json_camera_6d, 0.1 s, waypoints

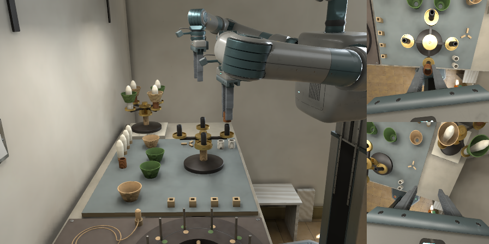R 68 -204 1467, 3 95 31, -14 -31 94, 70. L 158 -25 1161, 3 95 31, -17 -30 94, 28. Base. Camera 564, -3 -95 -31
{"right": {"position": [0.068, -0.204, 1.467], "rotation": [-0.990, 0.072, -0.124, -0.140, -0.305, 0.942], "gripper": 0.070}, "left": {"position": [0.158, -0.025, 1.161], "rotation": [-0.985, 0.083, -0.151, -0.170, -0.301, 0.939], "gripper": 0.028}, "base": [0.000, 0.000, 0.000]}

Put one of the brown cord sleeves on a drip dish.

{"right": {"position": [0.068, -0.205, 1.467], "rotation": [-0.990, 0.072, -0.124, -0.140, -0.305, 0.942], "gripper": 0.070}, "left": {"position": [0.158, -0.021, 1.164], "rotation": [-0.985, 0.079, -0.153, -0.170, -0.301, 0.938], "gripper": 0.025}, "base": [0.000, 0.000, 0.000]}
